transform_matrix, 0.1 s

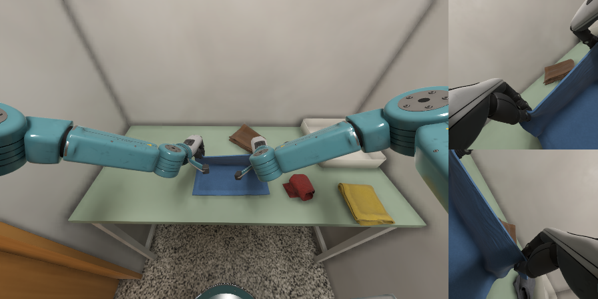R 552 -185 902, 30 -34 -89, 95 1 31, 0, tips 15 39 125, 22 49 125, 5 47 125. L 570 46 906, 29 -15 -95, -93 18 -31, 0, tips 12 -42 125, 21 -50 125, 2 -52 126. Base. Head -5 46. Camera 148 -7 1366, 69 -6 -72, -9 -100 0
right matrix: 0.093 0.950 0.299 0.552 0.941 0.014 -0.338 -0.185 -0.325 0.313 -0.892 0.902; gripper: 0.000; thumb: 0.015 0.039 0.125; index: 0.022 0.049 0.125; middle: 0.005 0.047 0.125
left matrix: -0.217 -0.933 0.288 0.570 -0.973 0.181 -0.146 0.046 0.084 -0.312 -0.946 0.906; gripper: 0.000; thumb: 0.012 -0.042 0.125; index: 0.021 -0.050 0.125; middle: 0.002 -0.052 0.126
base: 0.000 0.000 0.000
head: -0.088 0.803

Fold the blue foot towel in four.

right matrix: 0.110 0.922 0.372 0.536 0.945 0.018 -0.326 -0.184 -0.307 0.388 -0.869 0.892; thumb: 0.019 0.072 0.108; index: 0.018 0.028 0.114; middle: 0.005 0.036 0.119
left matrix: -0.224 -0.906 0.360 0.553 -0.971 0.176 -0.161 0.050 0.082 -0.386 -0.919 0.896; thumb: 0.019 -0.077 0.108; index: 0.018 -0.029 0.114; middle: 0.005 -0.040 0.119
